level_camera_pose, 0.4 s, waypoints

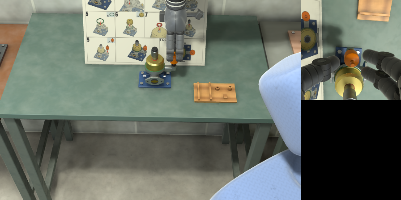R 67 932 1043, 0 100 -6, -3 -6 -100, 34, tips 0 -29 176, 15 28 178, -15 28 178. Base. Camera 1070, -1 75 66, 100 1 0
R517733511500600494497494400034t500500500i500500500m500500500 B500500500

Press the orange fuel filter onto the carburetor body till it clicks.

R516716501500600497497497400035t500501499
